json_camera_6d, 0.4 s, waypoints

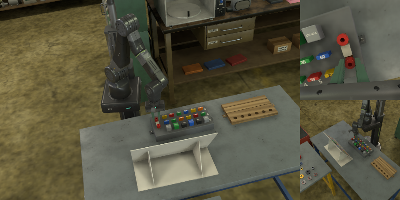R 37 107 1929, 9 76 65, -100 9 4, 21. Base. Camera 1406, -9 -76 -64
{"arm": {"position": [0.037, 0.107, 1.929], "rotation": [0.031, 0.646, -0.763, -0.995, 0.089, 0.036], "gripper": 0.021}, "base": [0.000, 0.000, 0.000]}

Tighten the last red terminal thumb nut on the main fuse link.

{"arm": {"position": [0.036, 0.108, 1.928], "rotation": [-0.758, 0.474, -0.447, -0.645, -0.446, 0.621], "gripper": 0.000}, "base": [0.000, 0.000, 0.000]}
